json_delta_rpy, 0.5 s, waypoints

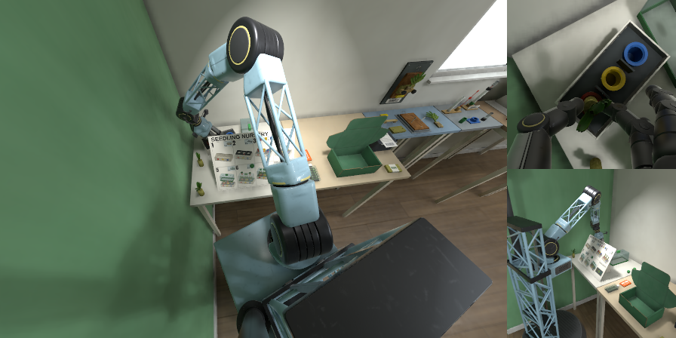R 798 67 84, 20 -25 -95, -77 -64 1, 22, tips 0 -24 175, 30 95 176, 0 21 178, -30 95 176. Base. Camera 4 171 843, 51 -26 -82, -46 -89 0

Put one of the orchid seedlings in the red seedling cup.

{"arm": {"position": {"x": 0.1, "y": -0.6, "z": -6.5}, "rotation": {"roll": 0.0, "pitch": -0.1, "yaw": 0.0}, "grip": 0.05, "thumb": {"thumb_x": 0.0, "thumb_y": 7.0, "thumb_z": -2.0}, "index": {"index_x": 0.0, "index_y": -0.1, "index_z": 0.1}, "middle": {"middle_x": 0.0, "middle_y": -12.0, "middle_z": -4.0}, "ring": {"ring_x": 0.0, "ring_y": 0.3, "ring_z": 0.4}}, "base": {"forward": -0.1, "left": 0.0, "turn_left": 0.0}}
